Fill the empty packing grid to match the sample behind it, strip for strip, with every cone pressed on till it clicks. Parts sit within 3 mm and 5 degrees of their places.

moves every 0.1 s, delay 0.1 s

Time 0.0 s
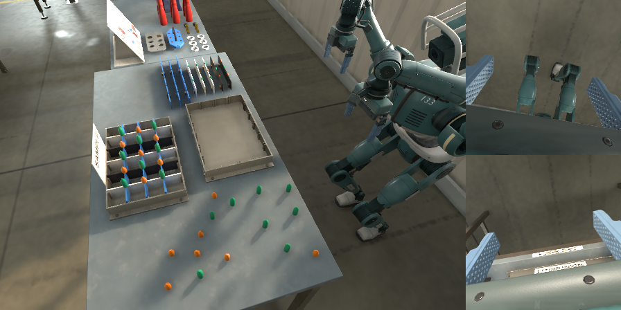C550 R599661497499600500532500405110e630627563 L597661407500600500470500595110e668623388

hold
R500498500 L500498500
R500493500e500493500 L500493500e500493500
R500486500e500486500 L500486500e500485500
R500481500e500480500 L500480500e500480500
R500476500e500478499 L500476500e499479501
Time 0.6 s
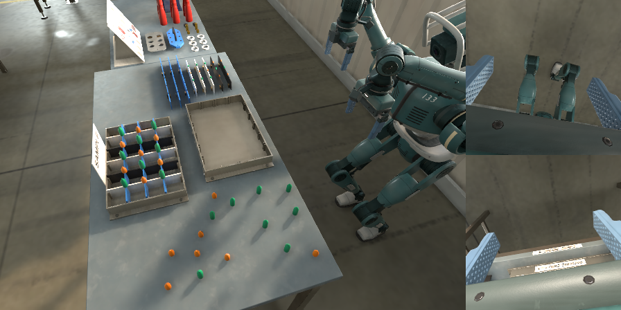C550 R599657497499600500532500405110e630624563 L597657407500600500470500595110e668620388

R500474500e500477499 L500474500e499478501
R500475500e500478499 L500476500e500478501
R500478500e500479499 L500478500e500479501
R500481500e500480500 L500481500e500480500
R500481500e500480500 L500481500e500480499
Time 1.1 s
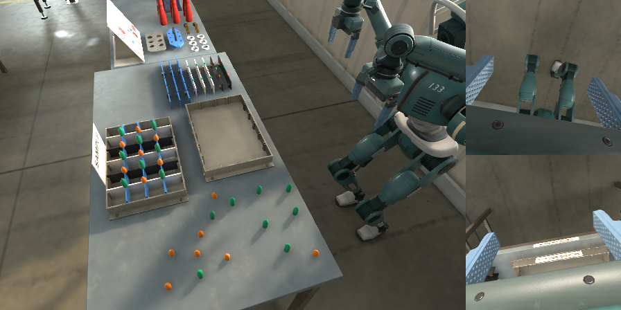C550 R599643497499600500532500405110e630610562 L597643407500600500470500595110e668606388

R500480500e500480500 L500480500e500480499
R500480500e500480500 L500480500e500480500
R500481500e500480500 L500480500e500480500
R500480500e500480500 L500480500e500479500
R500480500e500479500 L500480500e500479500
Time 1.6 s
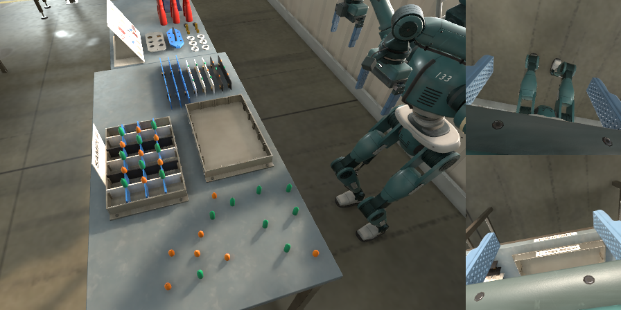C550 R599633497499600500532500405110e630601562 L597633407500600500470500595110e668598388

R500480500e500479500 L500480500e500479500
R500482500e500480501 L500482500e500480499
R500487500e499483502 L500487500e501482498
Le501490498
R500499500
